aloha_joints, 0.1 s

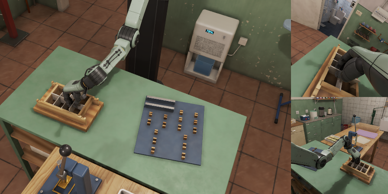R joints 21 39 63 -38 -95 90, 657 -357 97, 12 -5 -99, -41 -91 0, 0, tips 19 46 149, 31 63 150, 8 65 150, -13 51 67. Torso joints 730. Base. Camera 1602 -65 1333, -64 4 -77, -2 100 7
[0.367, 0.674, 1.099, -0.657, -1.660, 1.566, 0.00, 0.019, 0.046, 0.149, 0.031, 0.063, 0.150, 0.008, 0.065, 0.150, -0.013, 0.051, 0.067, 0.730, 0.000, 0.000, 0.000]

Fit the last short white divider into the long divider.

[0.368, 0.674, 1.097, -0.657, -1.658, 1.567, 0.00, 0.020, 0.057, 0.145, 0.029, 0.057, 0.148, 0.007, 0.060, 0.148, -0.013, 0.051, 0.067, 0.730, 0.000, 0.000, 0.000]
